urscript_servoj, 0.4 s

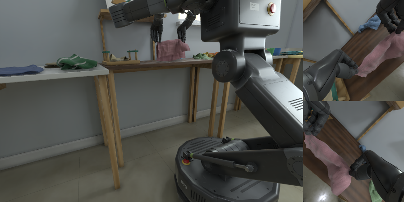R joints 129 29 -114 113 -107 61 -101, 510 -56 926, 0 0 -100, 98 19 0, 0, tips 14 36 125, 21 49 125, 5 51 126, -12 47 122, -28 49 110. L joints 88 43 -65 117 60 -89 55, 510 129 926, 0 -1 -100, -98 22 0, 0, tips 16 -37 125, 22 -51 126, 4 -49 126, -12 -47 122, -28 -49 110. Torso joints 187. Base. Camera -452 625 848, 87 -38 -32, -41 -91 -3
servoj([2.2544, 0.5130, -1.9840, 1.9714, -1.8589, 1.0721, -1.7658]) # right
rq_move(255) # right
set_thumb([0.014, 0.036, 0.125]) # right
set_index([0.021, 0.049, 0.125]) # right
set_middle([0.005, 0.051, 0.126]) # right
set_ring([-0.012, 0.047, 0.122]) # right
set_little([-0.028, 0.049, 0.110]) # right
servoj([1.5441, 0.7504, -1.1340, 2.0387, 1.0447, -1.5449, 0.9584]) # left
rq_move(255) # left
set_thumb([0.016, -0.037, 0.125]) # left
set_index([0.022, -0.051, 0.126]) # left
set_middle([0.004, -0.049, 0.126]) # left
set_ring([-0.012, -0.047, 0.122]) # left
set_little([-0.028, -0.049, 0.110]) # left
set_torso([0.187])
set_base([0.000, 0.000, 0.0000])

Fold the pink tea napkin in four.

servoj([2.2410, 0.3644, -1.9335, 1.9721, -1.8647, 1.1228, -1.6252]) # right
set_thumb([0.018, 0.063, 0.114]) # right
set_index([0.020, 0.036, 0.119]) # right
set_middle([0.005, 0.042, 0.122]) # right
set_ring([-0.012, 0.048, 0.122]) # right
set_little([-0.028, 0.050, 0.110]) # right
servoj([1.5134, 0.9572, -1.0998, 2.1563, 1.1118, -1.4963, 0.9053]) # left
set_thumb([0.017, -0.063, 0.115]) # left
set_index([0.020, -0.038, 0.120]) # left
set_middle([0.005, -0.042, 0.122]) # left
set_base([0.000, 0.000, -0.0002])
